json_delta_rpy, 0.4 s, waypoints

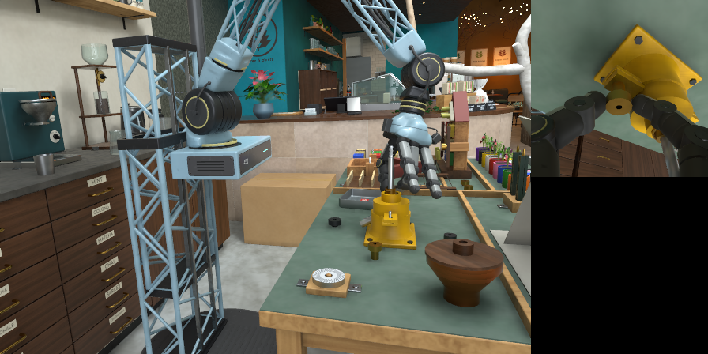R 573 -125 106, -24 -20 -95, 53 -85 5, 24, tips 0 -25 176, 30 119 162, 0 22 178, -30 120 161. Camera 544 -1109 349, -28 94 -21, 96 27 -6

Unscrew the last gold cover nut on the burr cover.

{"arm": {"position": {"x": -1.7, "y": 0.4, "z": 0.4}, "rotation": {"roll": 0.1, "pitch": 0.1, "yaw": 30.8}, "grip": 0.04, "thumb": {"thumb_x": 0.0, "thumb_y": 18.1, "thumb_z": -7.5}, "index": {"index_x": 0.0, "index_y": -1.8, "index_z": 1.9}, "middle": {"middle_x": 0.0, "middle_y": -25.2, "middle_z": -11.1}, "ring": {"ring_x": 0.0, "ring_y": -3.7, "ring_z": 2.7}}}
